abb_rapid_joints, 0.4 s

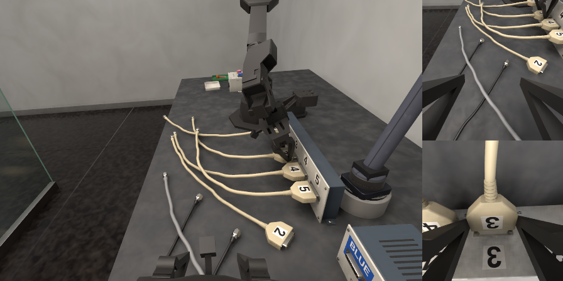R joints 67 5 121 27 62 -117, 105 -150 61, -41 8 -91, -19 -98 0, 52. L joints 29 13 111 66 57 64, 356 127 115, -16 -79 -59, -97 24 -6, 66. Camera 372 306 414, -13 -84 -52, -98 20 -8
T_ROB_R: MoveAbsJ [67.0,5.0,120.7,27.4,62.4,-116.8], vmax, fine, tool0;
T_ROB_R: g_MoveTo 52.1;
T_ROB_L: MoveAbsJ [29.1,13.4,111.1,65.6,57.2,64.2], vmax, fine, tool0;
T_ROB_L: g_MoveTo 66.0;

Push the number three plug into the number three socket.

T_ROB_R: MoveAbsJ [67.2,4.7,121.4,28.2,61.7,-115.8], vmax, fine, tool0;
T_ROB_R: g_MoveTo 47.2;
